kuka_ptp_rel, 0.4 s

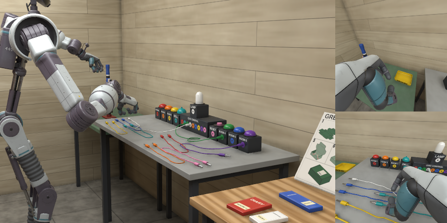R joints 31 39 -44 123 17 -62 73, 574 -38 88, 8 47 -88, 99 -10 4, 9, tips 24 37 133, 26 78 135, 9 54 93. L joints 30 104 -35 121 50 -35 102, 586 525 303, 31 -35 -88, -76 -65 0, 10, tips 25 -36 133, 26 -80 136, 8 -54 93. Torso joints 539. Base. Camera -347 -2400 553, 44 88 -17, 89 -45 -1

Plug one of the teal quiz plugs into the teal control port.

R: PTP_REL {A1 -4.31, A2 -4.98, A3 -2.94, A4 -5.74, A5 -13.89, A6 7.29, A7 2.36}
R: GRIP(2.7)
R: SET_thumb({thumb_x 0.5, thumb_y 3.3, thumb_z -0.8})
R: SET_index({index_x 0.9, index_y -3.3, index_z -0.8})
R: SET_middle({middle_x 0.1, middle_y 0.1, middle_z -0.9})
L: PTP_REL {A1 0.11, A2 0.05, A3 0.17, A4 0.26, A5 -0.07, A6 -0.30, A7 0.15}
